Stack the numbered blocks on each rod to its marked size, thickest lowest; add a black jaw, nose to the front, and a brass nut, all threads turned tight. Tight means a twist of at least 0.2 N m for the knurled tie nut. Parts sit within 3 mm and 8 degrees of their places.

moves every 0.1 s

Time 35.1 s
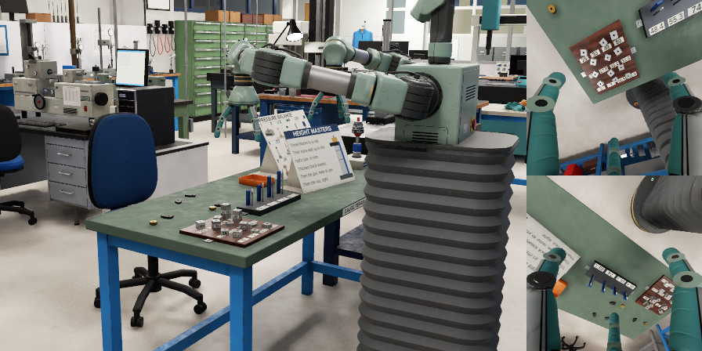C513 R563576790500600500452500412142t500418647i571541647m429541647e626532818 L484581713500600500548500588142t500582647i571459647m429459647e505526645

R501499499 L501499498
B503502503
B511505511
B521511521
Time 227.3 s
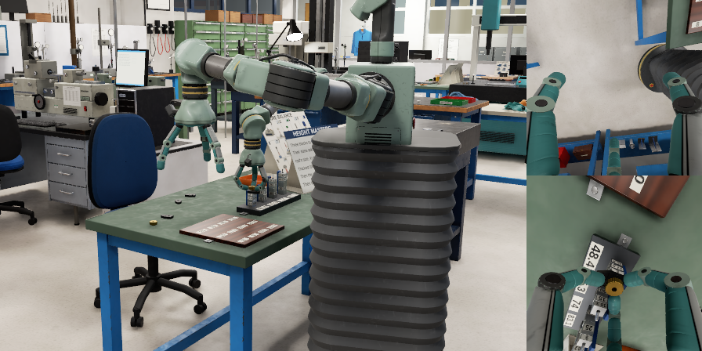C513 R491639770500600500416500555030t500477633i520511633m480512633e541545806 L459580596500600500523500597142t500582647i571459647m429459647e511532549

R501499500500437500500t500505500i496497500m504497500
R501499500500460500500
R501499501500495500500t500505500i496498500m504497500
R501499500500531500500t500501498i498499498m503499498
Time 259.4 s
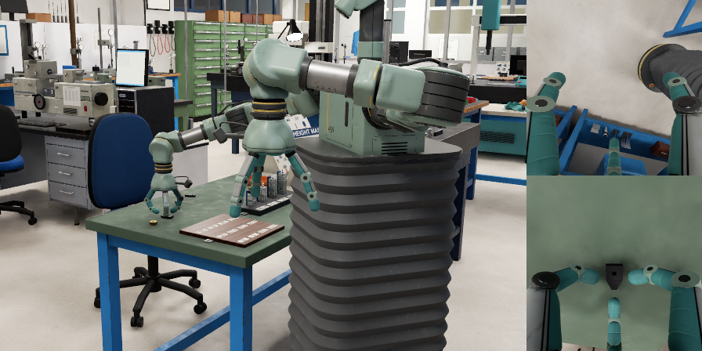C513 R416657749500600500426500433044t500470633i526515632m474515632e483573747 L500580508500600500472500596142t500582647i571459647m429459647e568532494

R502511499
hold
hold
Rt500505500i496498500m503498500
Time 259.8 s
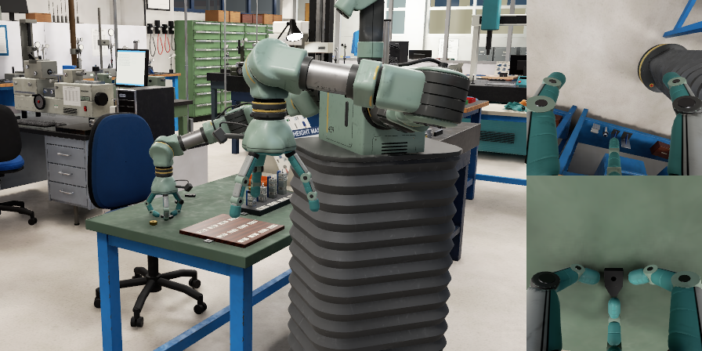C513 R417659749500600500426500433044t500470633i526515632m474515632e483575746 L500580508500600500472500596142t500582647i571459647m429459647e568532494

Rt500506500m504498500
Ri496498500m504498500
Rt500504500i496498500m504498500
Rt500503500i496498500m504498500
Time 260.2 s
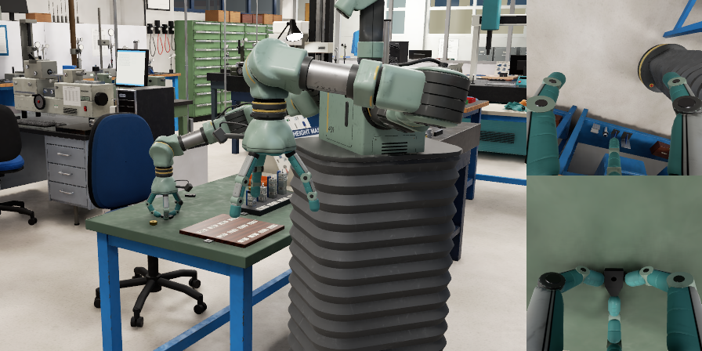C513 R417659749500600500426500433032t500477633i521512632m479513632e483575746 L500580508500600500472500596142t500582647i571459647m429459647e568532494

Ri496498500m504498500
Rt500503500i496498500m504498500
Rt500503500i496498500m499500500
R501499500t500500499i498499499m501499499
Rt500501498i496497497m504497497
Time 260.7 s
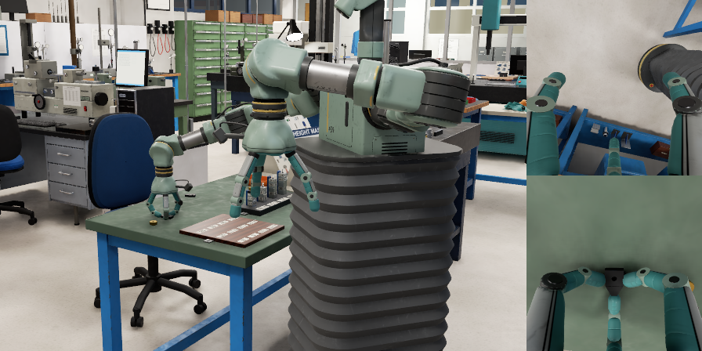C513 R417659749500600500426500433028t500478633i518511633m480512633e483575746 L500580508500600500472500596142t500582647i571459647m429459647e568532494

Rm505497497
Rt500503498i496497498m505497498
Rm504498499
hold
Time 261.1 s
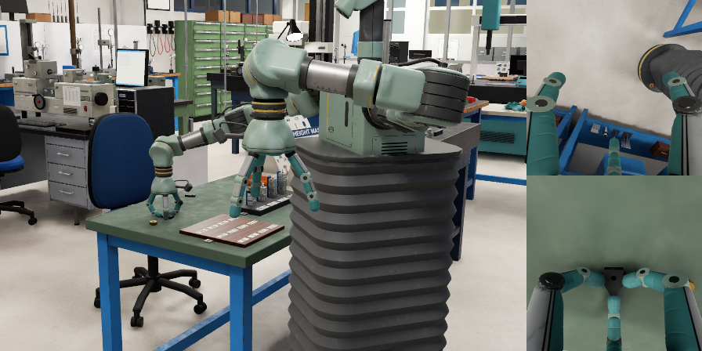C513 R417659749500600500426500433026t500477632i518511632m482510632e482575746 L500580508500600500472500596142t500582647i571459647m429459647e568532494

hold
R501495500
R501491500
R501484500
R501477500i496496497
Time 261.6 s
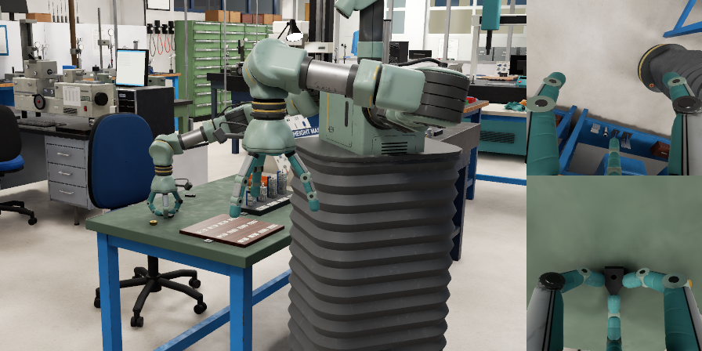C513 R416657749500600500426500433026t500478632i518511632m483509632e483574747 L500580508500600500472500596142t500582647i571459647m429459647e568532494

R502469497500498501500
R502464493500495500500
R504466485500489500500
R506472474500481500500
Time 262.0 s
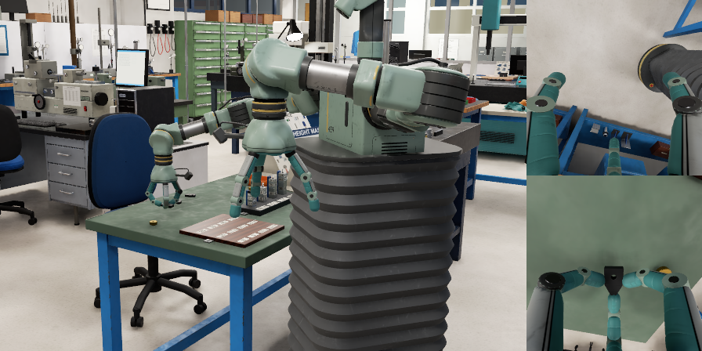C513 R417648747500600500429500430025t500478632i518510632m483509632e485568751 L500580508500600500472500596142t500582647i571459647m429459647e568532494

R508480462500471500500i497495497
R509485452500463500500
R510488444499457499500
R511490439499454499500
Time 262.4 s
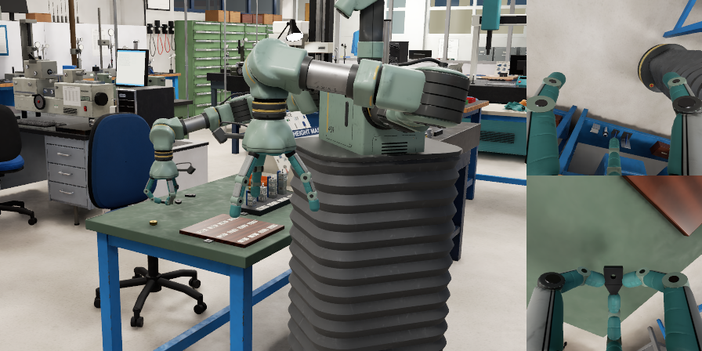C513 R419643734500600500459500409025t500477632i518510632m484509632e485565752 L500580508500600500472500596142t500582647i571459647m429459647e568532494

R511490437499453500500m501500500
R511490437500452500500
R511489437500452500500e482495482
R511489436500451500500e479495478
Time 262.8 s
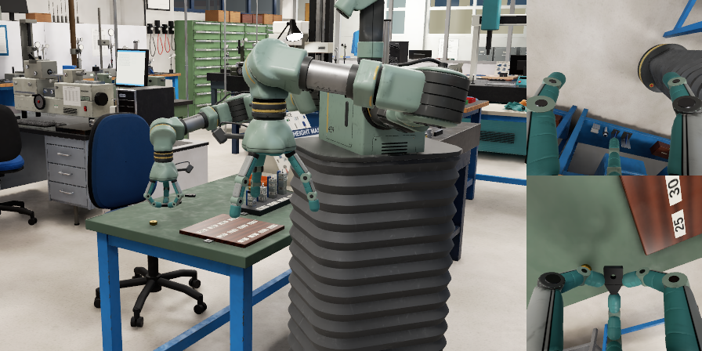C513 R422640713500600500510500401026t500477632i518510632m483510632e481564749 L500580508500600500472500596142t500582647i571459647m429459647e568532494

R511489437500452500500m500499500e478494476
R511490437500452500500t500503499i497497498m499500500
R511490437500452500500
R511489437499451500500
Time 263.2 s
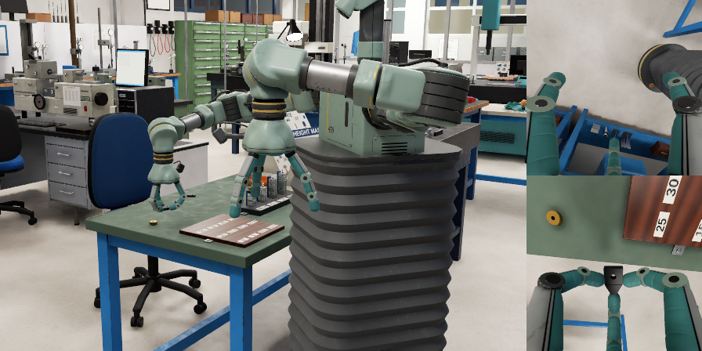C513 R425637693500600500560500420026t500477632i518510632m482510632e474563741 L500580508500600500472500596142t500582647i571459647m429459647e568532494

R511489437499451500500
R512489437500452500500i497497498m502499499
R512490437500452500500
R511490438500452500500t500502499i498497498m501500499
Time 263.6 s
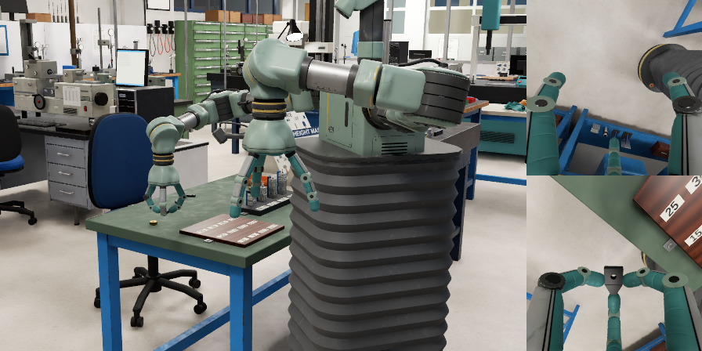C513 R428634672500600500593500462026t500478633i518510632m483510632e467561730 L500580508500600500472500596142t500582647i571459647m429459647e568532494

R511490438500452500500
R511489437500452500500
R511490438500452500500t500503499i497497498m501499500
R511489437499451500500
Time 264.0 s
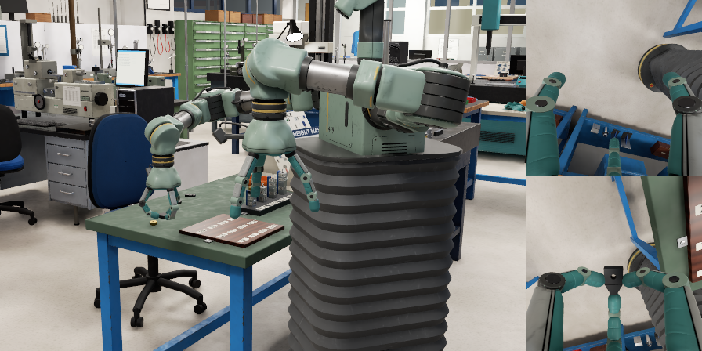C513 R431631652500600500599500515026t500477633i518510632m483510632e460558715 L500580508500600500472500596142t500582647i571459647m429459647e568532494

R511489438499451500500t500504498i496496497m502498499
R511489438500451500500
R511490439500452500500
R511490440500453500500
